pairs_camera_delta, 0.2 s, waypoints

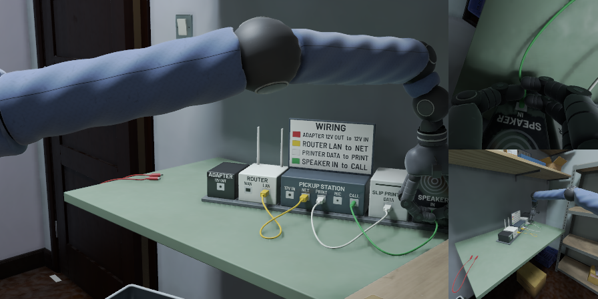R 462 152 1280, 12 94 31, -96 3 29, 0, tips 0 -10 158, 15 5 160, -15 13 160. Base. Camera 474, 0 -98 -22

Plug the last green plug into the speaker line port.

position x=+3 y=-2 z=+9 rotation rx=+0.1 ry=+0.0 rz=-0.3 grip=+1 thumb thumb_x=+0 thumb_y=+3 thumb_z=-2 index index_x=+0 index_y=-4 index_z=-2 middle middle_x=+0 middle_y=-8 middle_z=-3 | base forward=+0 left=+0 turn_left=+0.0
